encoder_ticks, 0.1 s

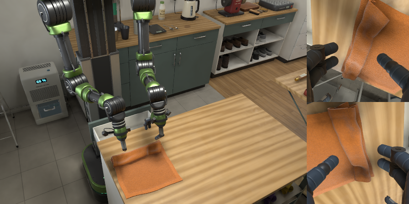R joints -16 5 101 -7 -81 -149, 493 -83 963, -23 16 -96, -95 20 26, 58, tips 0 -38 145, 12 37 147, -12 37 147. L joints -17 6 100 -7 -81 -150, 495 81 963, -23 -16 -96, 95 18 -26, 58, tips 0 38 146, 12 -37 147, -12 -37 147. Torso joints 767. Base. Camera 1314 -364 1901, -69 37 -62, 46 89 2
1861,2107,3192,1964,1127,349,58,0,-38,145,12,37,147,-12,37,147,1859,2112,3188,1968,1128,341,58,0,38,146,12,-37,147,-12,-37,147,767,0,0,2048

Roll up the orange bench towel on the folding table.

1839,2115,3189,1943,1151,250,60,0,-39,145,12,37,147,-12,38,147,1838,2116,3189,1946,1157,241,60,0,39,146,12,-38,147,-12,-38,147,767,0,0,2048
